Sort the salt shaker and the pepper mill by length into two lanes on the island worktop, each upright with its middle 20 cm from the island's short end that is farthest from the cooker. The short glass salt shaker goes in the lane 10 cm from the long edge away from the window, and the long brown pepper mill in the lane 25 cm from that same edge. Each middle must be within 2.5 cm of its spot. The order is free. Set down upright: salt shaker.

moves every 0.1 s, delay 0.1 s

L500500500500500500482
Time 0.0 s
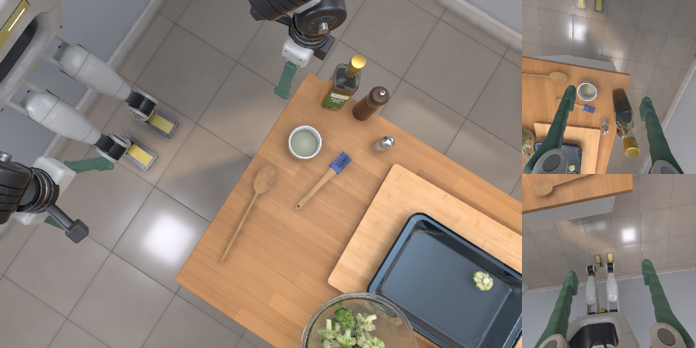C585 R418678252500600500446500416124e367597200 L524689319500600500554500584124e484600380

R500500500500500499500 L500503494500506497500
R500500500500500497500e492497498 L499508484501516493466
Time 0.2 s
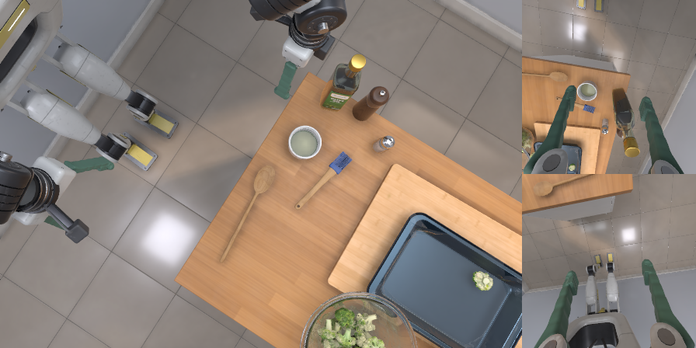C585 R418678252500600500446500416124e367597200 L524689318501600500555500584119e484600380

R500500500501500496500e488495497 L499513474503525489500
R500500499501500495500e486496496 L500516466505533485472e499504476
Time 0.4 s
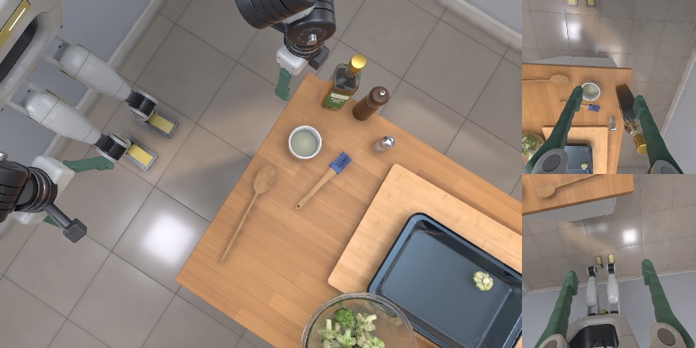C585 R418678252503600500446502416124e366596200 L524691314507600500567495574093e484599378

R501500499501500494500 L501519462507538483500
R501500500501500494500 L503521462510539483500e498510465
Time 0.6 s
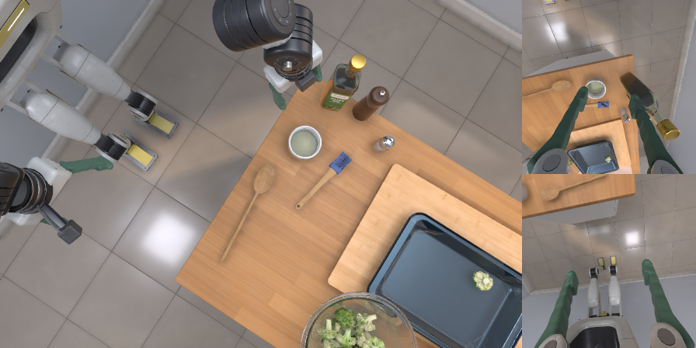C585 R418679252507600501446504416124e363595199 L524695306519598502583483553075e483600373

R501499500501500493500 L505520463512539482500
R501500500501500493500 L507521465515538482500
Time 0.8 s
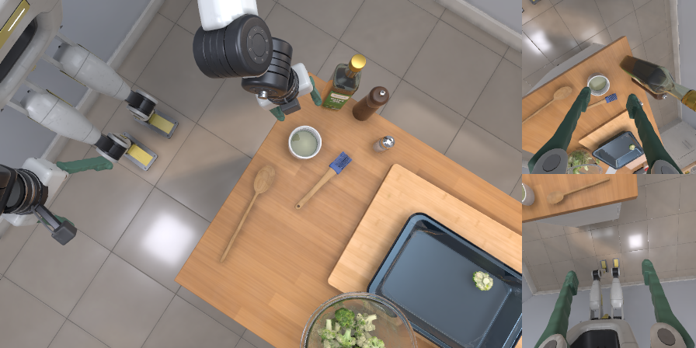C585 R418678252512599501446507416124e361596197 L525700298532595502592469525072e483602365

R501500500501500493500 L509521468518537482500e491514457
R501500500501500492500 L512521471521536482500e492520459
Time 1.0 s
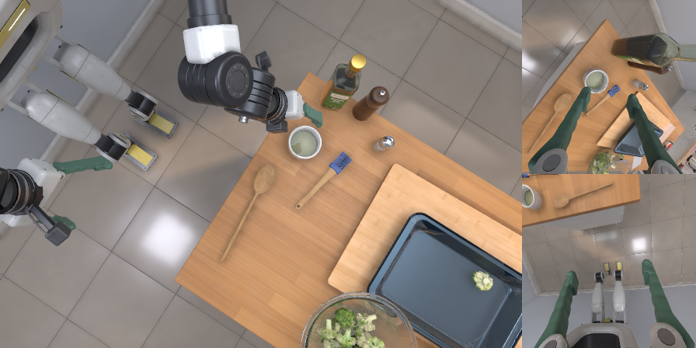C585 R419678252517599502447511416124e358597195 L526705291545589503589455494072e481603356

R502500501501500492500 L519522476523535482500e494525462
R501499501501500493500 L524523482525533482500e493526464
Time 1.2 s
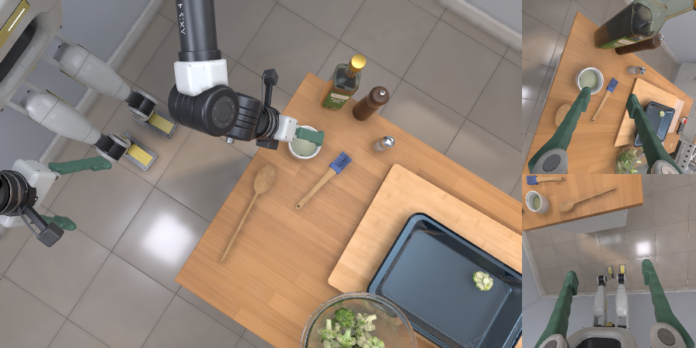C585 R419678252523597503447515416124e356598194 L529709284557582503577448463072e479608346

R501499500501500493500 L531523490527531482500e498530472
R501500500501500493500 L539524499528528483500e505536481
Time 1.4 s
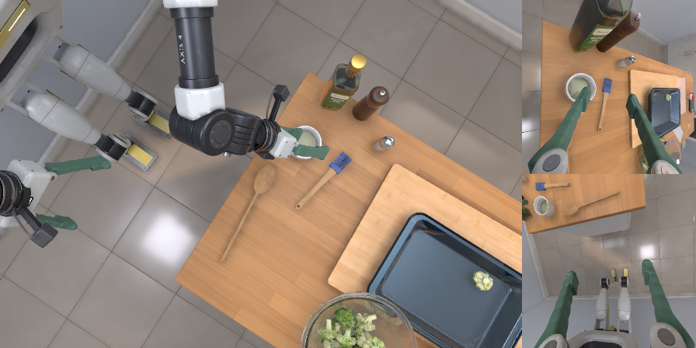C585 R419678252528596503448518416124e353599192 L535714281568573503557450436072e478614338

R501500500501500494500 L545524506528524484500e513542492
R501500500501500495500 L548523509528521484500e515545499
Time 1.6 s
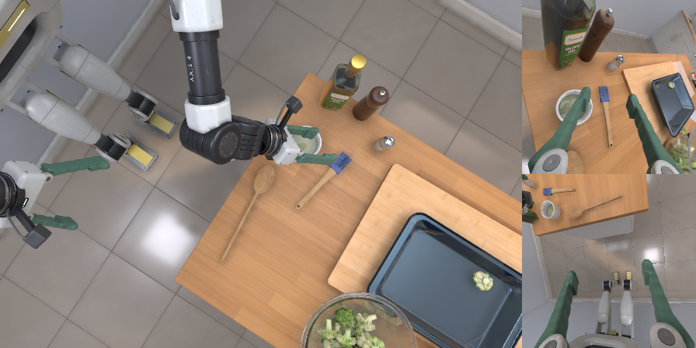C585 R419678252533594504449521417124e351600190 L544720281577564503537460416072e479621334

R501500501501499496500 L547522510526518486500
R501500501501499496500 L544521508523514488500e515544506
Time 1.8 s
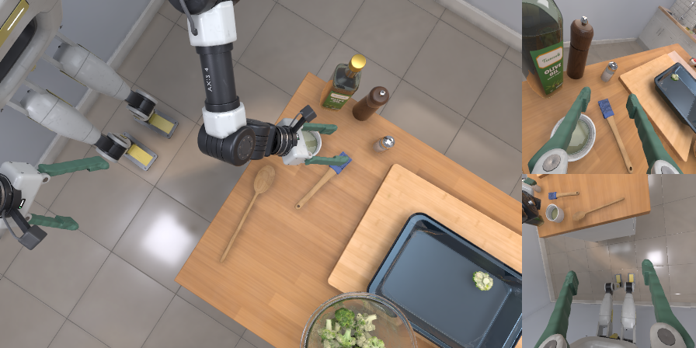C585 R419678252537593504450524417124e349600189 L554725283584555504520476405072e482631333

R500500500501500496500 L537516505518511490500e516542511
R500499500500500497500 L530513507512507493500e510531508
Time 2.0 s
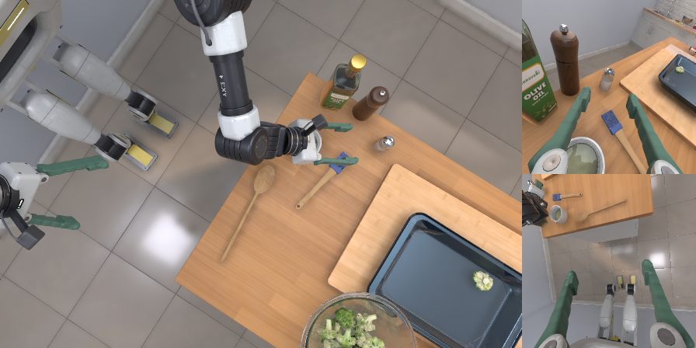C585 R419678252539592505451526417124e348601188 L563729284588548504509492401072e484640333

R500499500500500498500 L520507503506504495500e504517503
R500500500 Le502507502
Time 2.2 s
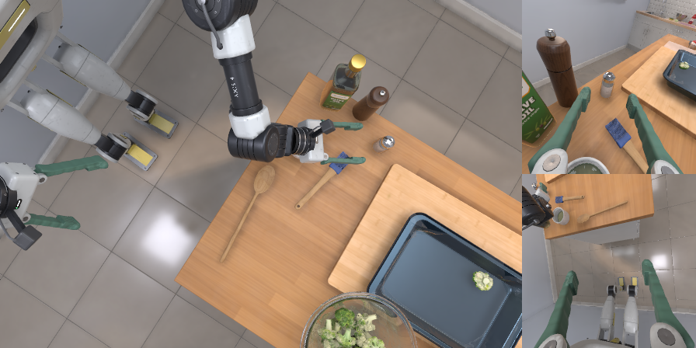C585 R420678252541591505452527416124e347602187 L568731285590543504504499400072e486647335

L502500502
L501498501500500500500
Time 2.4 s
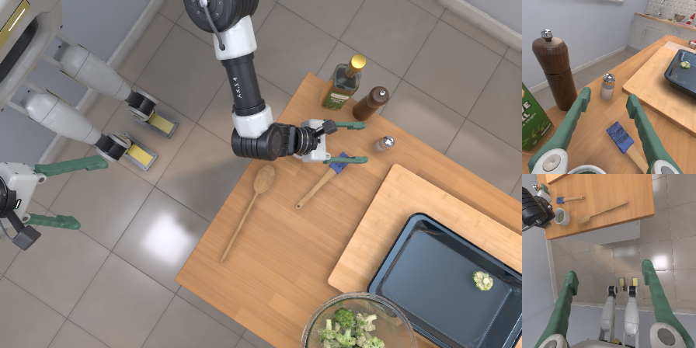C585 R420678252542591505452527417124e346602187 L569732285591542503504500400072e487649335

hold
hold
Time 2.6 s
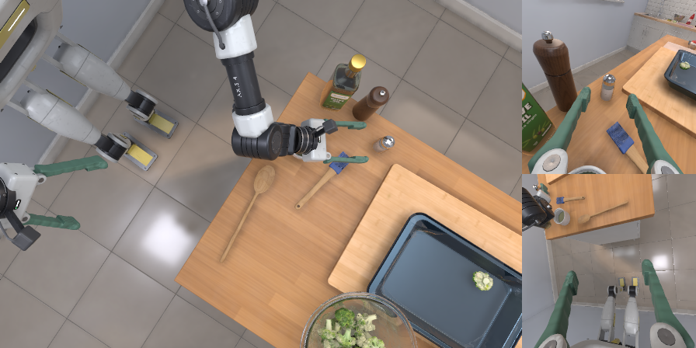C585 R419678252542591506452527417124e346602187 L570732285590543503504500400072e487649335

L505503501e503506504
L514507501e505513507
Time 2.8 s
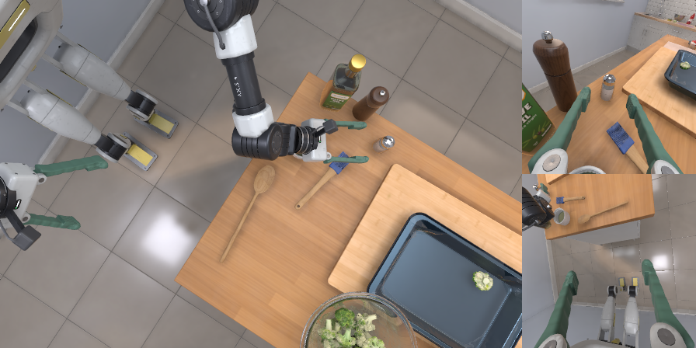C585 R420678252542591506452527417124e346602187 L570732285590542503504500400072e487649335

L522511502e506519508
L528513502e506524509
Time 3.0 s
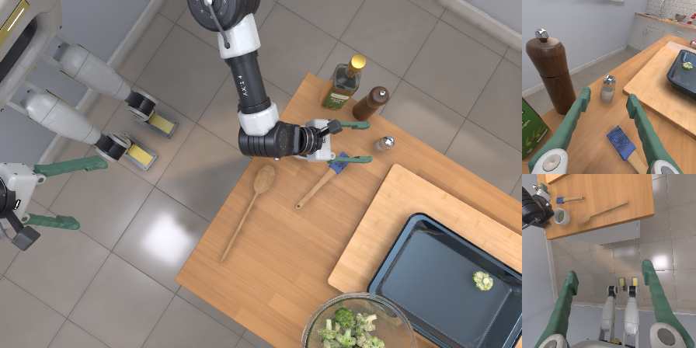C585 R419678252542591506452527417124e346602187 L574734285590543504504500400072e488652337

L529514502e505525508
L528513501e503523507
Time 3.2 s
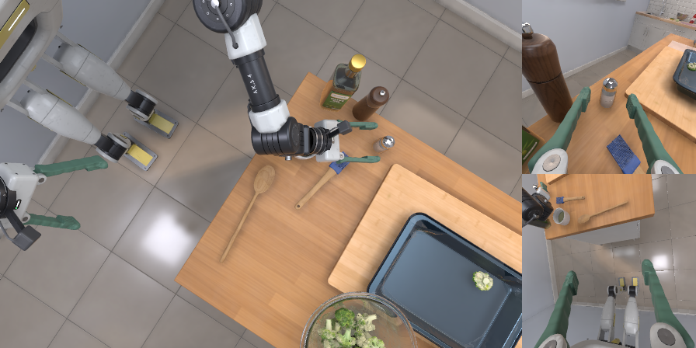C585 R420678252542591505452527417124e346602187 L580737286590543504505500400072e489657338

L522511501e502520505
L518507501e501515504
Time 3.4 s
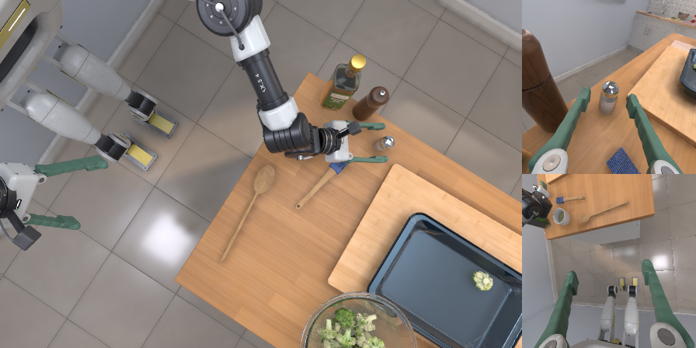C585 R420678252542591505452527417124e346602187 L586740286590543504505501400072e489662339

L511505500e501511503
hold
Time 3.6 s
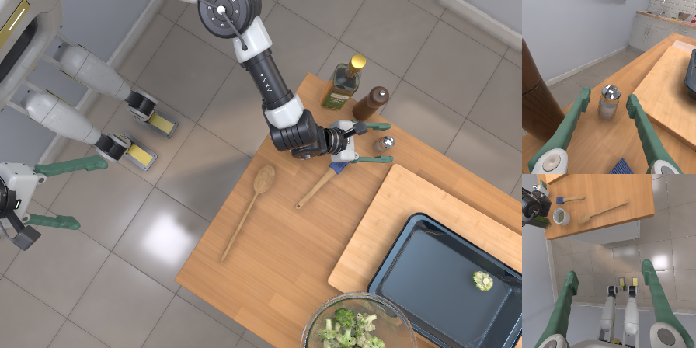C585 R420678252542591505452527417124e346602187 L589741287590543504504500400072e489666340

hold
L500499500500500499460
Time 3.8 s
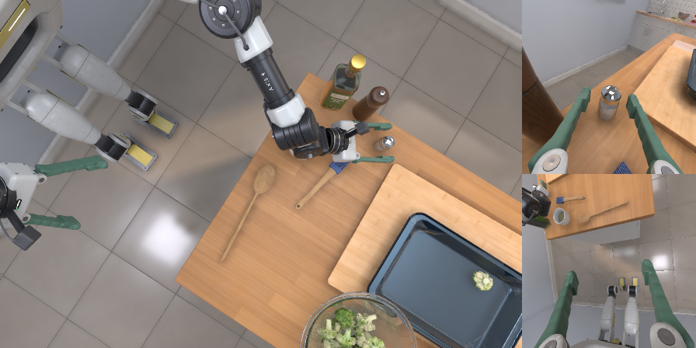C585 R420678252542591506452527417124e346602187 L590741286590543504504500400072e489667340

L500500500500500499460
L500500500500500500460
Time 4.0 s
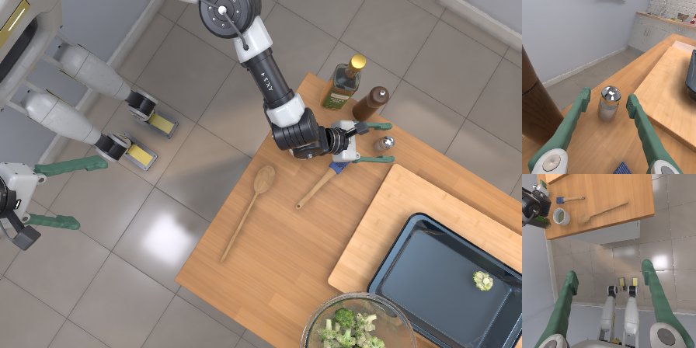C585 R420678252542591506452527417124e346602187 L590741286591542504504500400072e489667340

hold
L500500500500500500460
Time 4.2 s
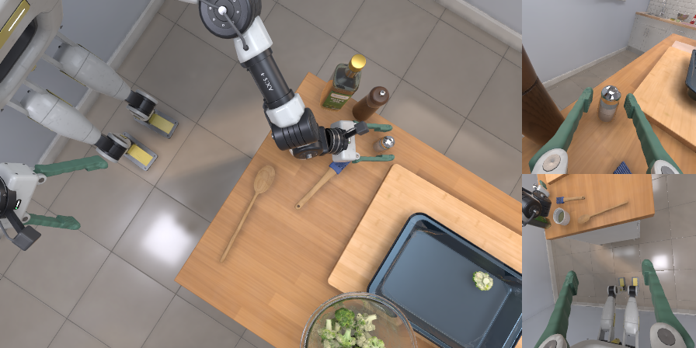C585 R420678252542591506452527417124e346602187 L590741286591542504504500400057e489667340

L500500500500500500460
L500500500500500500463
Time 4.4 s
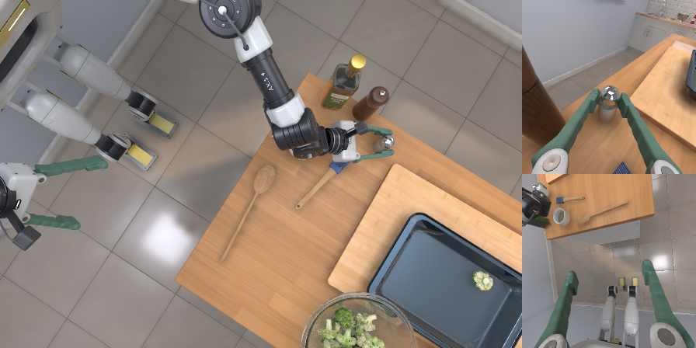C585 R420678252542591506452527417124e346602187 L590741286591542504504500400036e489667340

hold
hold
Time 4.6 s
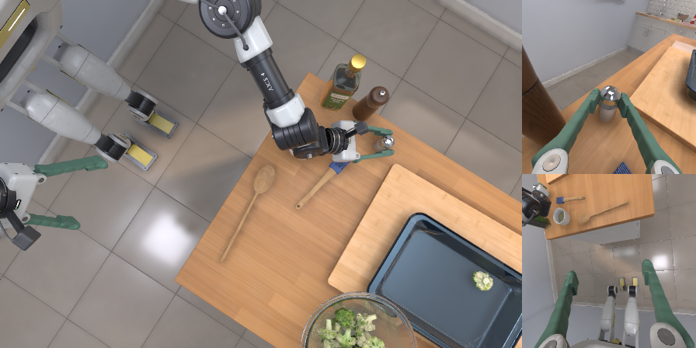C585 R420678252542591506452527417124e346602187 L590741286591542504504500400035e489667340

L500496500
L500489500
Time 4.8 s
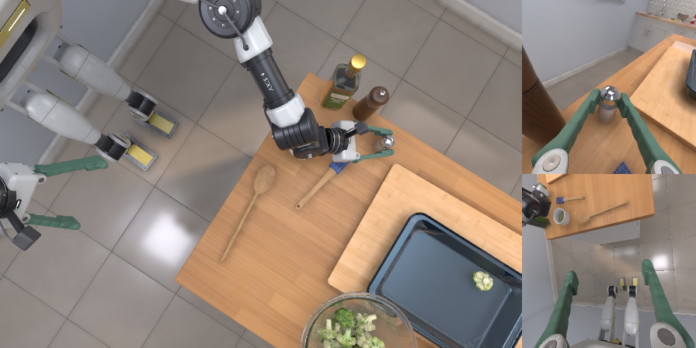C585 R420678252542591506452527417124e346602187 L590741286591542504504500400035e489667340

L500480500
L499474500
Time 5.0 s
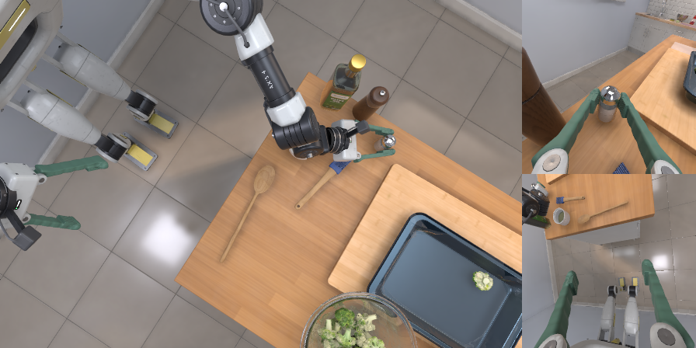C585 R420678252542591506452527417124e346602187 L590738287591542504504500400035e490665341

L500479500
L500490500
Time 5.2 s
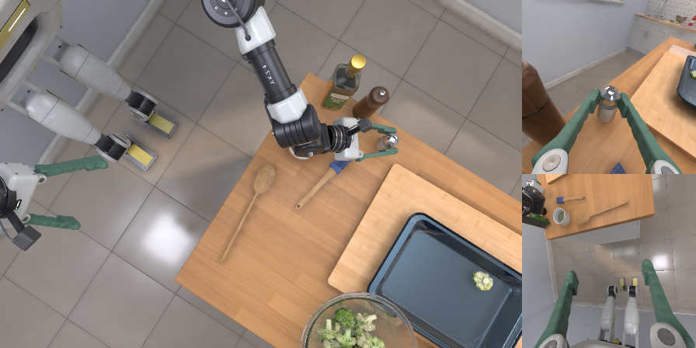C585 R420678252542591506452527417124e346602187 L590732286591542504504500400035e491661342

hold
hold
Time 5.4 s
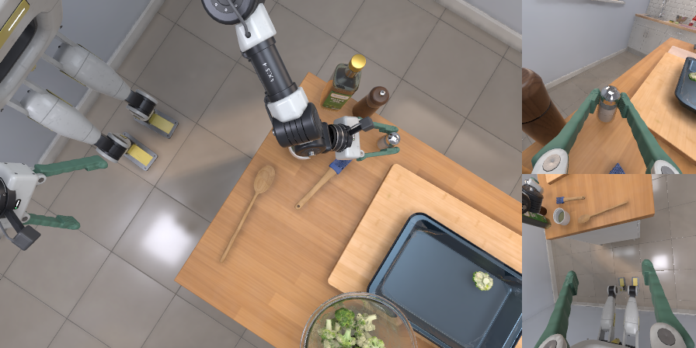C585 R419678252542591506452527417124e346602187 L589731286591542504504500400035e491660343

L499500498
L491498490
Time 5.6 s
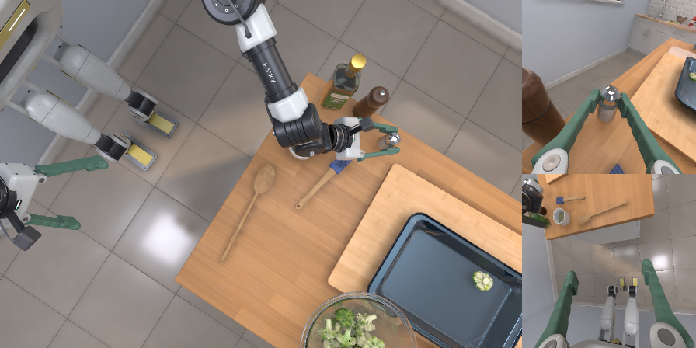C585 R420678252542591506452527417124e346602187 L590731286591542504504500400035e491660343

L482496480500501500500
L474495471500502500500
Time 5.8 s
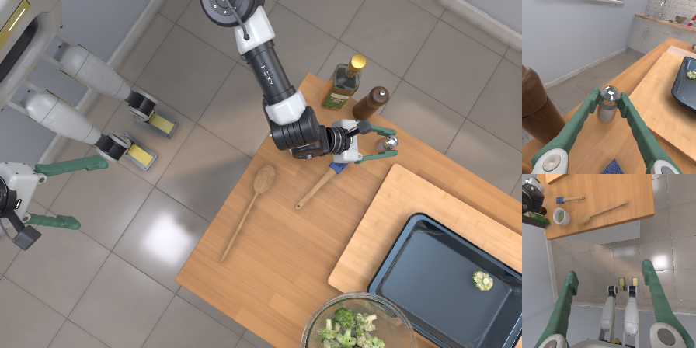C585 R420678252542591505452527417124e346602187 L587731283591542503504500400035e491660342

L469495465500503500500
L466495462500506500500
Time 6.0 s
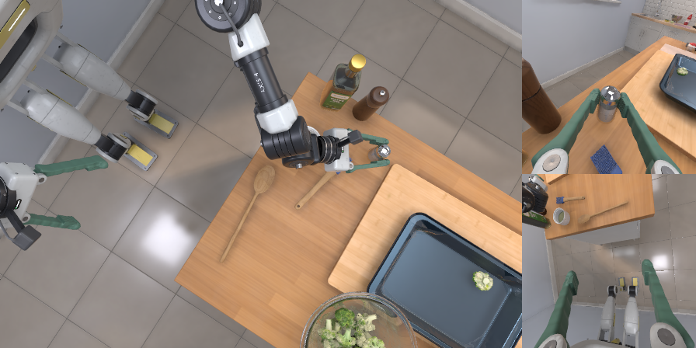C585 R420678252542591506452527417124e346602187 L581730276591542501502500400035e489659338

L466495461500508500500e490493485
L466495461500511500500e492490488
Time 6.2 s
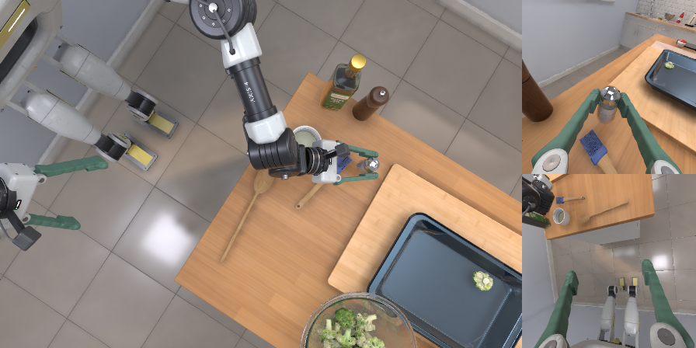C585 R420678252542591506452527417124e347602187 L573729268591542497496500400035e487659335

L465497460500513500500
L466499461500516500500
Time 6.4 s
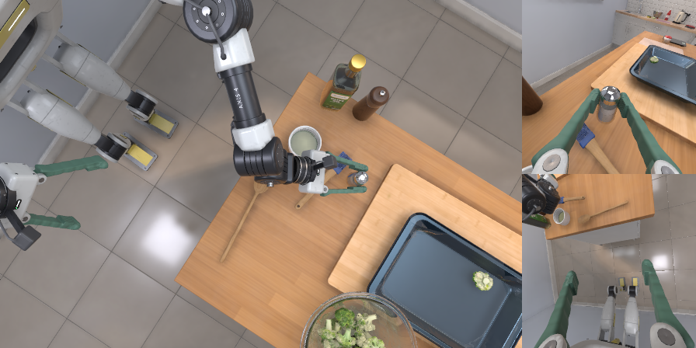C585 R420678252542591506452527417124e346602187 L566728259590542489488500401035e485657332

L468499463500518500500
L468500463500519501500
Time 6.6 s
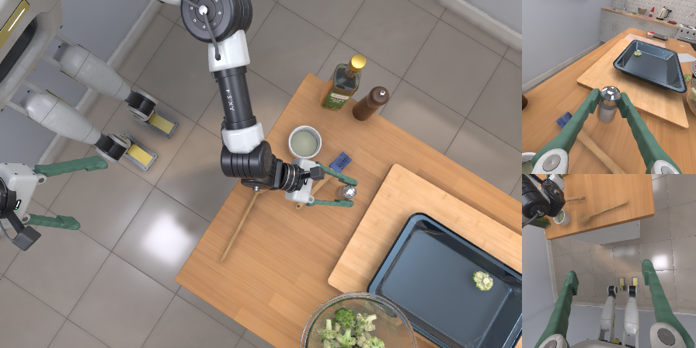C585 R419678252542591506452527417124e346602187 L558727250588542478476500403035e484655331

L466500462500518501500
L464500460500518500500
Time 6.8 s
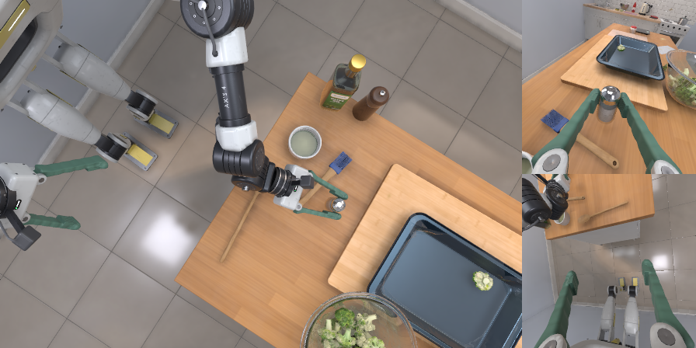C585 R420678252542591506452527417124e346602187 L551727242584542466463500407035e485652332

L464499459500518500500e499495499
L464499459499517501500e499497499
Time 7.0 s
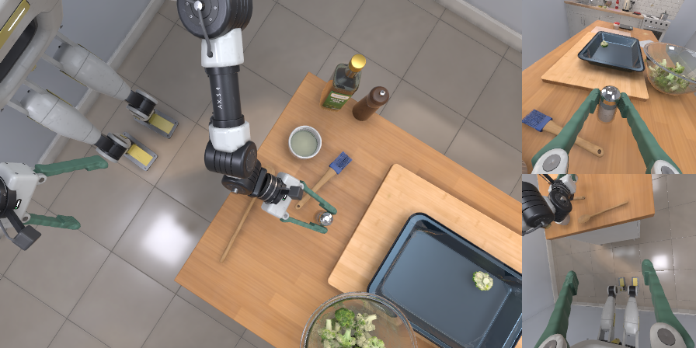C585 R420678252542591506452527417124e346602187 L543727233579542456451501413035e484650331

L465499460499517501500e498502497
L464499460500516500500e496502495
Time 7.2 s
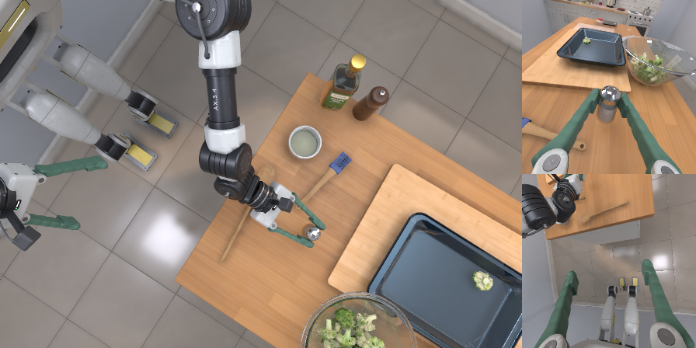C585 R420678252542591506452527417124e346602187 L536727224573542446441500420035e484650330

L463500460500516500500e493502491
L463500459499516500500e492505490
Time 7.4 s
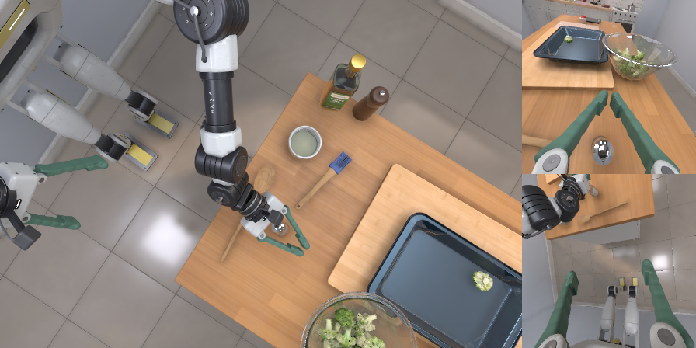C585 R420678252542591505452527417124e346602187 L528727215566543438432500427000e482650329

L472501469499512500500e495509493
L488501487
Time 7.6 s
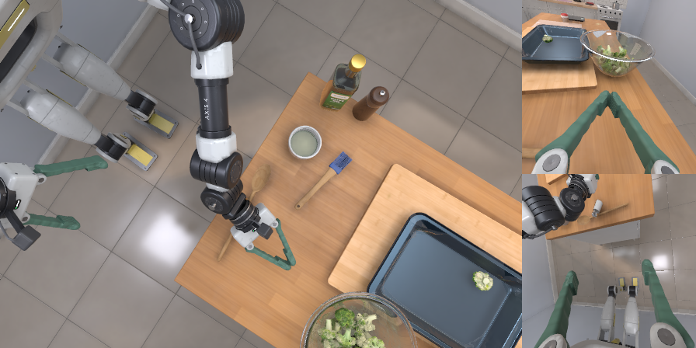C585 R419678252542591506452527417124e346602187 L520727207559542431424500435000e480651326

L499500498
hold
